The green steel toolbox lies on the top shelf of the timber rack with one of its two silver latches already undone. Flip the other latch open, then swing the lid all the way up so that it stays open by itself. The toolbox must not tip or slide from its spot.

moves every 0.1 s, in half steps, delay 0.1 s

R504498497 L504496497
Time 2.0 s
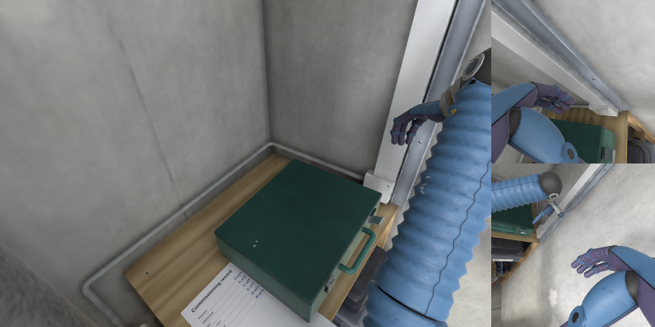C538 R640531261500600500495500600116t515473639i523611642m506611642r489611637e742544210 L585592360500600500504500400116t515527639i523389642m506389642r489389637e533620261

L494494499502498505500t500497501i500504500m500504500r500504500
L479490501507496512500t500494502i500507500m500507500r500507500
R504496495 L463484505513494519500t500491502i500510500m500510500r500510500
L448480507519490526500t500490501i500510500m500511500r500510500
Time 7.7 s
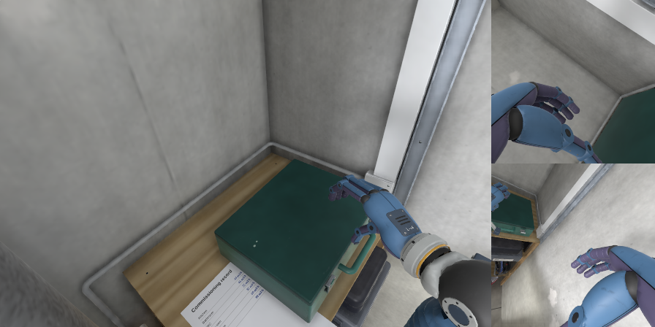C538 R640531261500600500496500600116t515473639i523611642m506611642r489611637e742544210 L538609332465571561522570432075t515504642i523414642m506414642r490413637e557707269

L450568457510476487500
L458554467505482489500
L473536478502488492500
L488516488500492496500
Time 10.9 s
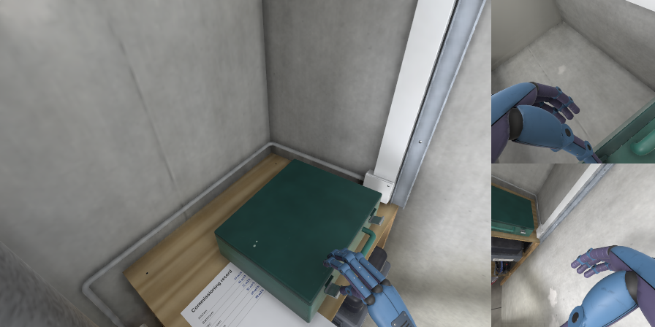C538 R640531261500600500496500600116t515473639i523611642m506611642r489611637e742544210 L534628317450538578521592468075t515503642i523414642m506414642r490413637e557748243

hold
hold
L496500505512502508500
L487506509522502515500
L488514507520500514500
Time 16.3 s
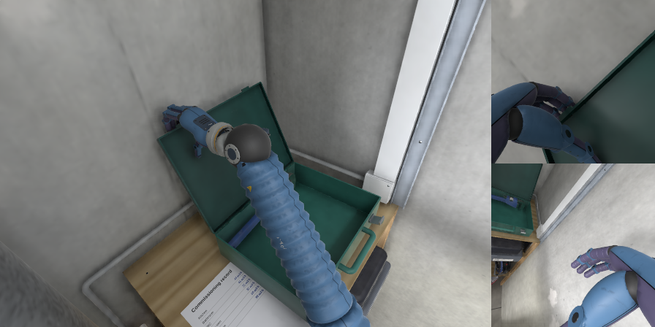C538 R639531261500600500496500600116t515473639i523611642m506611642r489611637e743544209 L454582389445567550550574456084t515508642i523408642m506408642r489408637e542644271

L532446469503500504500t500512498i500490500m500489500r500489500
L543448460503500504500t500513497i500490500m500489500r500490500
L553448452503500504500t500513496i500489500m500490500r500490500
L560452447503500504500m500493500
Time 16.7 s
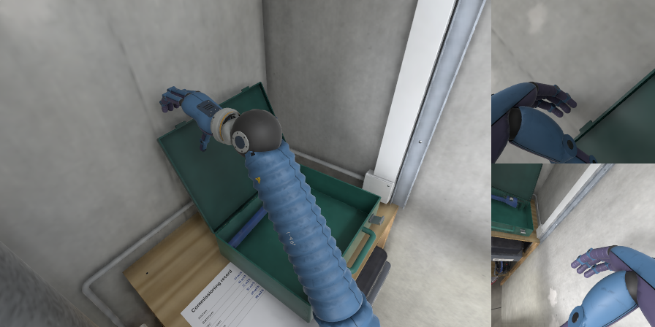C538 R640531261500600500496500600116t515473639i523611642m506611642r489611637e743544210 L461571382443564551548577457112t515521641i523395642m506394642r489394637e545646273

L565454442503500504500
L566456438503500504500
L566456440
L559458444
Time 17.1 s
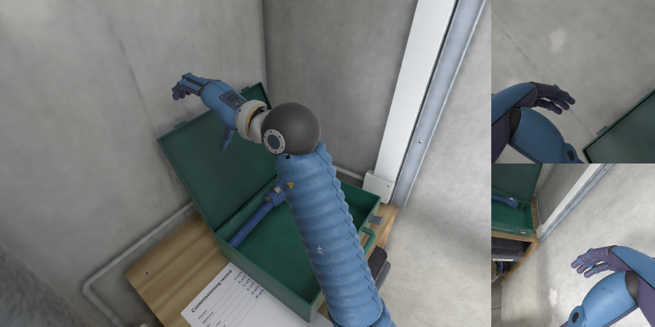C538 R640531261500600500496500600116t515473639i523611642m506611642r489611637e743544210 L475562370442561553546579459116t515527639i523389642m506389642r489389637e550651275

L547466456
L534476470
L519486482
hold
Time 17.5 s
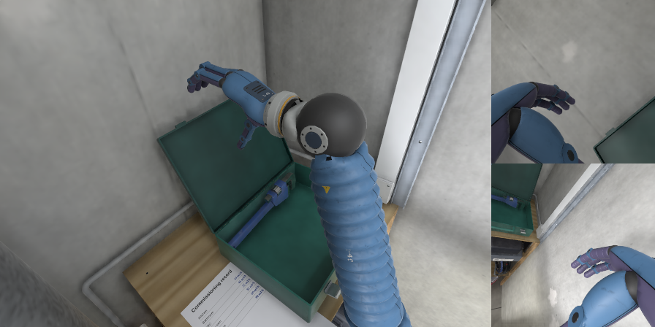C538 R640531261500600500496500600116t515473639i523611642m506611642r489611637e742544210 L483557362442561553546579459116t515527639i523389642m506389642r489389637e552651276

hold
hold
hold
hold
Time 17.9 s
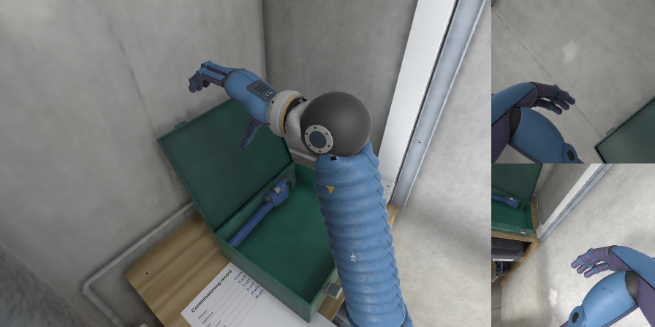C538 R639531261500600500496500600116t515473639i523611642m506611642r489611637e742544210 L483557362442562553546579459116t515527639i523389642m506389642r489389637e552651276

hold
L504492495
hold
hold
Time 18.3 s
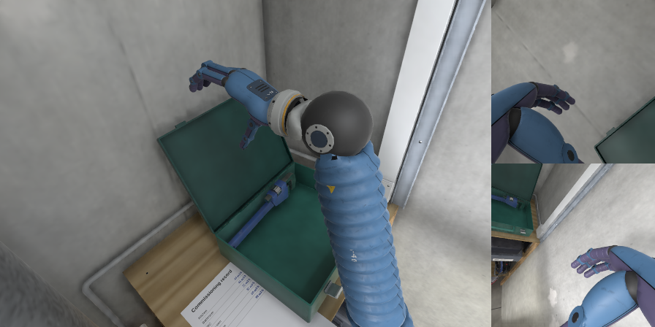C538 R640531261500600500496500600116t515473639i523611642m506611642r489611637e742544210 L484556362442562553546579459116t515527639i523389642m506389642r489389637e553650276

hold
hold
hold
hold
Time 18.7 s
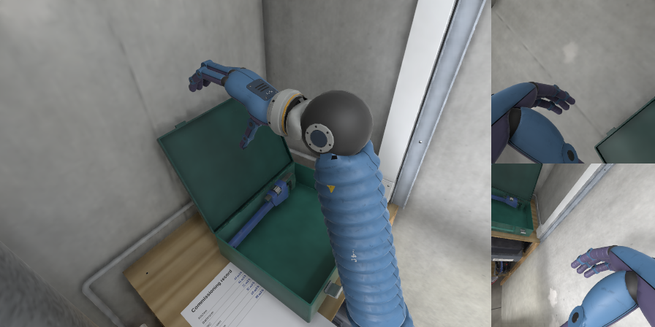C538 R639531261500600500496500600116t515473639i523611642m506611642r489611637e742544210 L484556362442562553546579459116t515527639i523389642m506389642r489389637e553650276

hold
hold
hold
hold
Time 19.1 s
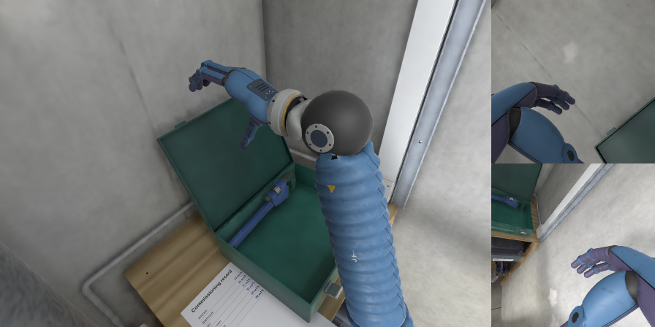C538 R640531261500600500496500600116t515473639i523611642m506611642r489611637e742544210 L484556362442562553546579459116t515527639i523389642m506389642r489389637e553650276

done
